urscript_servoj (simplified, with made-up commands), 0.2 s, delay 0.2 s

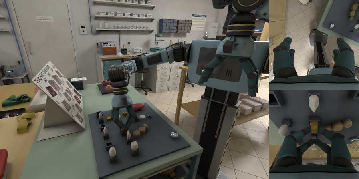R joints 67 44 -66 85 -97 79 58, 562 -178 61, 12 32 -94, -93 37 0, 13, tips 18 -15 131, 19 15 131, -19 7 128, -19 -6 128. L joints 98 34 -66 106 -74 115 -13, 398 106 280, 0 0 -100, 0 -100 0, 112, tips 19 66 131, 19 -66 131, -19 -66 131, -19 66 131. Torso joints 711. Base. Camera 868 197 418, -64 -67 -37, -72 69 0
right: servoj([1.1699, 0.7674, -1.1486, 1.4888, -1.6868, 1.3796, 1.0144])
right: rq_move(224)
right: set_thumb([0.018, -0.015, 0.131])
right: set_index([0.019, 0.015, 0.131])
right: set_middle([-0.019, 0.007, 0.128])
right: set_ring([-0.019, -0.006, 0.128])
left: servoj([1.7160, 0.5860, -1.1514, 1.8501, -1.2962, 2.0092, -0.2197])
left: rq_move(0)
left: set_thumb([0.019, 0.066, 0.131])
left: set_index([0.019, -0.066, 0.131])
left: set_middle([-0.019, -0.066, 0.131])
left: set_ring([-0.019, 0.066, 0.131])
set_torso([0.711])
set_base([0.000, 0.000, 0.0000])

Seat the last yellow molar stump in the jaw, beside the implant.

right: servoj([1.2392, 0.7826, -1.1146, 1.5145, -1.6451, 1.4682, 1.0393])
right: rq_move(254)
right: set_thumb([0.018, -0.006, 0.128])
right: set_index([0.019, 0.002, 0.126])
right: set_middle([-0.019, 0.003, 0.127])
right: set_ring([-0.019, -0.003, 0.127])
